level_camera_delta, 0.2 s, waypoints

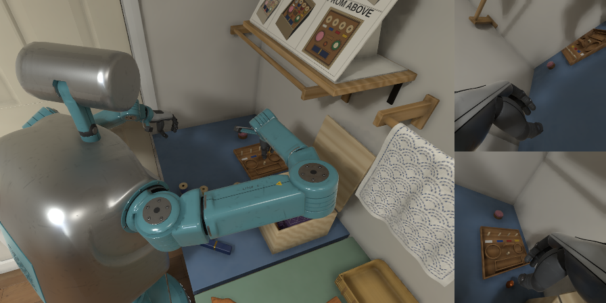R 153 649 726, 1 100 -1, 49 0 87, 26, tips 15 26 124, 21 67 126, 4 67 125. L -231 702 905, 12 98 13, -66 18 -73, 28, tips 15 -25 124, 21 -68 125, 4 -68 125. Base. Camera 807, 1 67 75, 100 -2 0

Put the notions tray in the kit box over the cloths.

R496507526501484501501t500500500i500501500m500501500 L500500500500500500499t500500500i500500500m500500500 B500500500
